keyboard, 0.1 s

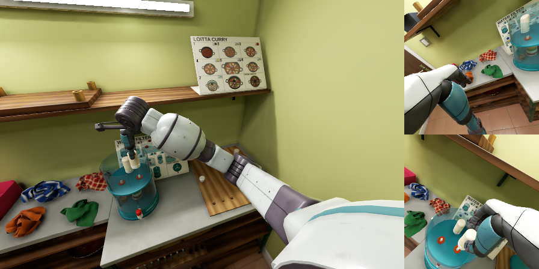R -313 402 519, -9 99 -5, -47 0 88, 30, tips 22 31 153, 34 81 154, 9 82 154. L -589 476 132, 0 100 0, 55 0 -84, 119, tips 21 13 152, 30 -130 154, 6 -130 154. Base. Head -33 31. Camera 762, 0 52 86, 100 0 0

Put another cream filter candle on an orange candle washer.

R> d1 f2 s1 x14
